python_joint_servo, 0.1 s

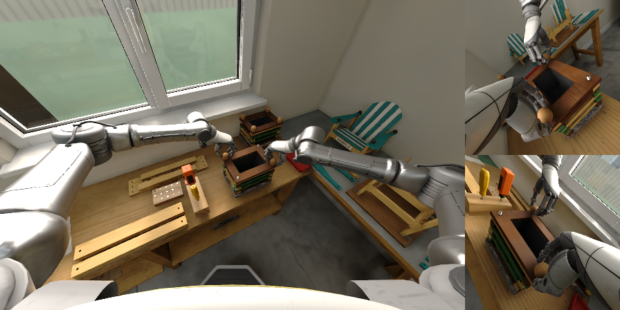R joints 44 60 -63 112 58 -44 12, 612 -202 190, 0 -1 -100, 63 78 0, 33, tips 15 26 134, 26 74 135, 7 76 135, -11 70 131. L joints 66 41 -78 94 83 -41 -13, 652 33 195, -1 1 -100, -25 97 1, 32, tips 15 -27 134, 25 -75 135, 6 -75 135, -11 -71 131. Torso joints 851. Base. Head 0 49. Camera 135 -1 787, 66 0 -75, 0 -100 0
right.servo_j([0.768, 1.039, -1.100, 1.947, 1.017, -0.764, 0.204])
right.gripper.move(0.033)
right.move_thumb(0.015, 0.026, 0.134)
right.move_index(0.026, 0.074, 0.135)
right.move_middle(0.007, 0.076, 0.135)
right.move_ring(-0.011, 0.070, 0.131)
left.servo_j([1.155, 0.709, -1.368, 1.635, 1.444, -0.721, -0.223])
left.gripper.move(0.032)
left.move_thumb(0.015, -0.027, 0.134)
left.move_index(0.025, -0.075, 0.135)
left.move_middle(0.006, -0.075, 0.135)
left.move_ring(-0.011, -0.071, 0.131)
torso.move(0.851)
base.move(0.000, 0.000, 0.000)
head.move(-0.001, 0.848)

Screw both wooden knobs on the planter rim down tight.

right.servo_j([0.916, 1.046, -1.170, 1.821, 1.549, -0.767, -0.477])
right.gripper.move(0.034)
right.move_thumb(0.014, 0.026, 0.134)
right.move_index(0.025, 0.075, 0.135)
right.move_ring(-0.011, 0.076, 0.131)
left.servo_j([0.986, 0.693, -1.245, 1.756, 0.895, -0.840, 0.425])
left.gripper.move(0.033)
left.move_ring(-0.011, -0.076, 0.131)
torso.move(0.850)
head.move(-0.004, 0.848)
